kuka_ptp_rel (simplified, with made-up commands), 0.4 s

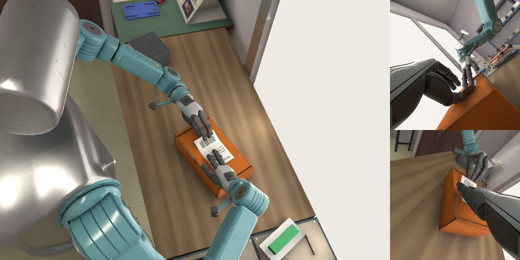R joints 16 34 -22 102 66 -69 -45, 408 -176 840, -2 10 -100, 39 92 8, 31, tips 55 104 74, 27 143 98, 5 157 98. L joints 60 24 -94 62 3 49 49, 457 -28 894, 4 -77 -64, 3 64 -77, 18, tips 15 -28 125, 21 -61 125, 4 -61 125. Torso joints 357. Base. Camera 25 -459 1883, 36 40 -84, 80 -59 6

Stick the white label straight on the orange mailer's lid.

R: PTP_REL {A1 0.01, A2 0.01, A3 0.06, A4 -0.17, A5 0.13, A6 0.03, A7 -0.18}
R: GRIP(16.2)
R: SET_middle({middle_x 0.1, middle_y -1.3, middle_z 0.7})
L: PTP_REL {A1 0.32, A2 2.62, A3 0.03, A4 1.37, A5 -0.25, A6 1.23, A7 0.38}
L: GRIP(15.3)
L: SET_thumb({thumb_x 0.1, thumb_y -2.6, thumb_z -0.7})
